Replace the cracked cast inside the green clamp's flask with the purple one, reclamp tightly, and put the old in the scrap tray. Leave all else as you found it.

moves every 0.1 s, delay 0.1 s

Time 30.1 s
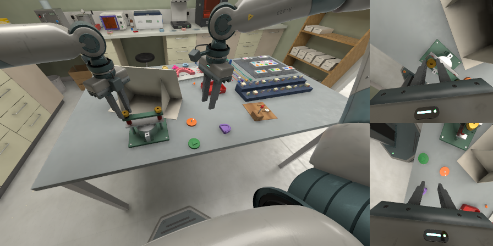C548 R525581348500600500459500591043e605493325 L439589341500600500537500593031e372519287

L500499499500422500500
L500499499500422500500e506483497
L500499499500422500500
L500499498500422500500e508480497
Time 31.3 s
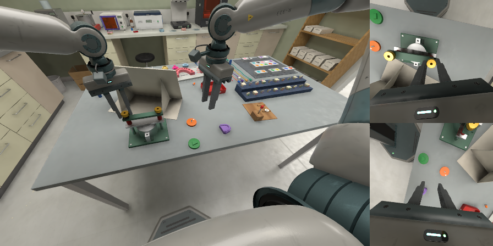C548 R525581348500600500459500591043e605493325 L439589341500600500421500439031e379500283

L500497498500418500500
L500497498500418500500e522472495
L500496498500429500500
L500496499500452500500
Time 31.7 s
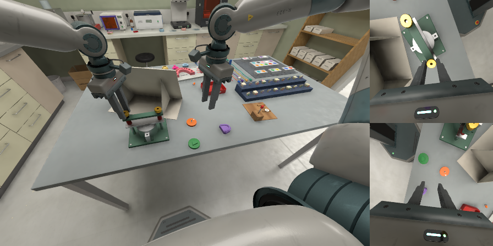C548 R525581348500600500459500591043e605493325 L439589341500600500498500400031e385492281

hold
hold
hold
hold
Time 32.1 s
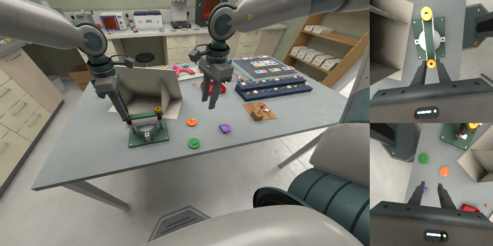C548 R525581348500600500459500591043e605493325 L439588341500600500528500404031e388487281

hold
R494499497 L499495499
R487499496 L499491498
R475499494500501500500 L496484497
R463499493500502500500 L492481494500501500500
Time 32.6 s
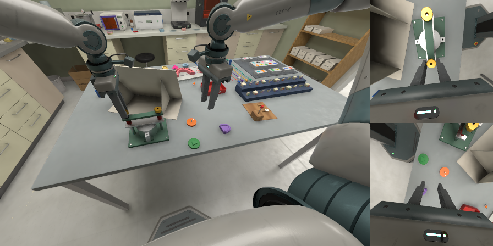C548 R524581347500600500459500591043e603492326 L439587341500600500529500404031e388487280

R450498491501503500500 L484479489500503500500
R440498489501504500500e438483514 L475483483500504500500
R433499490500504500500e430484513 L465494476500506500500
R429498491500504500500e427488512 L457507472500507500500
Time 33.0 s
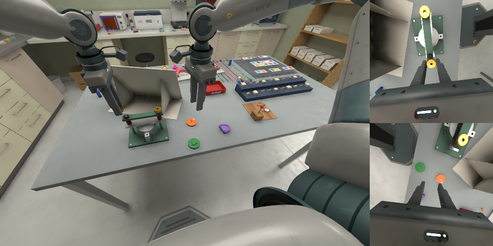C548 R511581345500600500462500592043e590488330 L435581338500600500526500404031e384485275

R428499496500504500500 L455521470500508500500e457522474
R431499501500504501500 L455533471500508500500e453533477
R438499506500504501500 L459544472499507500500e452545483
R448500509500503501500 L462551475500506500500e454551485
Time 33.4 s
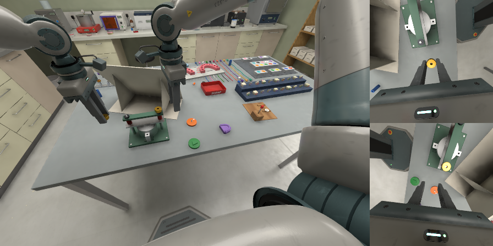C548 R489580345501600500466500594043e568484333 L422586330500600500518500402031e372490267

R461499509 L468556478500506500500e459556490
R473499508 L473558481500505500500e464557492
R485499505501501501500 L480557485e474549497
L486553488500502501500e481545501
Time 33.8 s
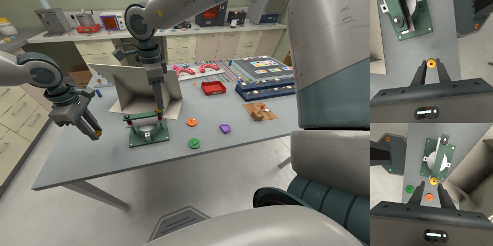C548 R474580347501600500468501595043e554486335 L410603323501600500512500401031e358507262

L492545493e486541504
R501499500 L497536496
L499524498500501500500
L501514499
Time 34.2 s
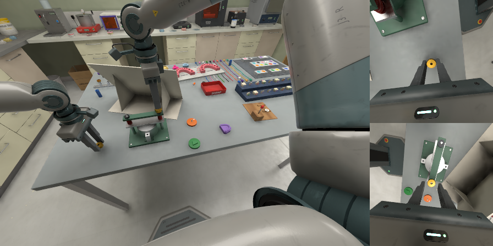C548 R472580348500600500469500595043e552486335 L406619320500600500510500400031e353520263

L501506499
hold
hold
hold
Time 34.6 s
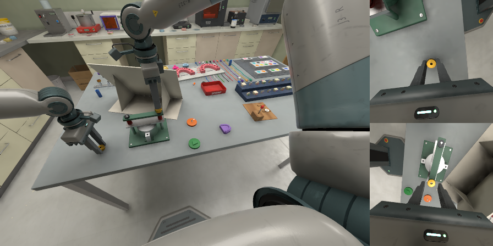C548 R472580348500600500469500595043e552486335 L406623320500600500509500400031e352523263

hold
R502499500
R503499500
hold
R502500500
hold
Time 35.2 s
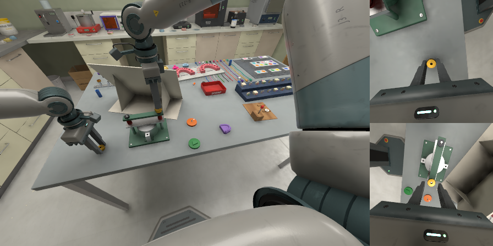C548 R473580349500600500469500595043e553486335 L406623320500600500509500400031e352523263

hold
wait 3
R501504499500503500500 L501499499501500500515
R501510499500506500500 L501498499
R501518499500509500500 L501497499
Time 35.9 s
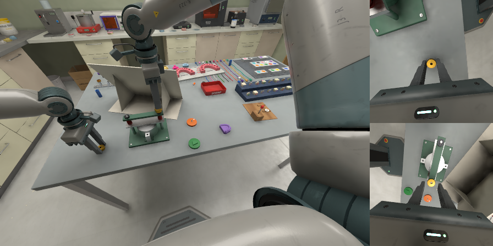C548 R472581349500600500470500596043e552486335 L406623320500600500509500400046e352523263

R501522499500511500500 L501495500500500500500
R501522499500510500500 L501490500
R502519499500507500500 L501485500
R501512499 L501476499500504500500
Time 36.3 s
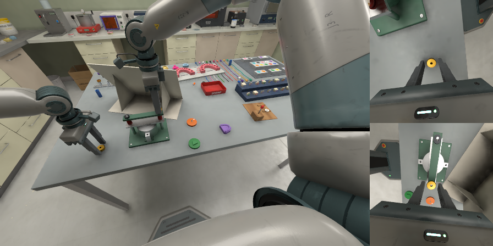C548 R472588349500600500481500598043e551488336 L406621320500600500509500400046e352522263

L500469499500509500500
L498462499500519500500
R501500499500501500479 L496459500500530501500
L494461500500543501500e499488490
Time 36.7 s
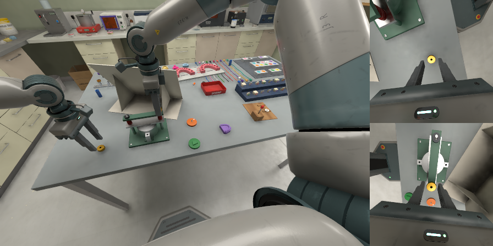C548 R472590349500600500483500599043e550489337 L406612320500600500497500400046e352519260

R501499499500496500500 L492464500500554500514e498492490
R501499499500475500500 L491468500500561500500e497496490
R501499499500451500500 L490470501500566500500e497499492
R501499499500432500500 L490472501500568501500e497501493
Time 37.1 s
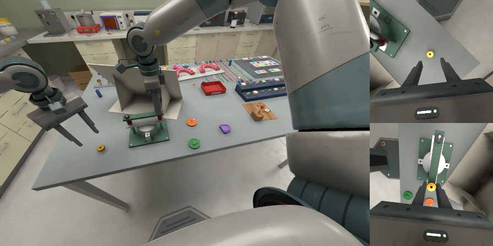C548 R472590349501600500471500596031e550489337 L403601321500600501443501418060e351516256

R501499499499423500500 L489472501500569501500e497501494
R501499499499420500500 L489472500500570501500e497502495
R501499499499419500500 L490472500500570501500e497502495
R501499499499418500500 L490472500500570500500e498502496
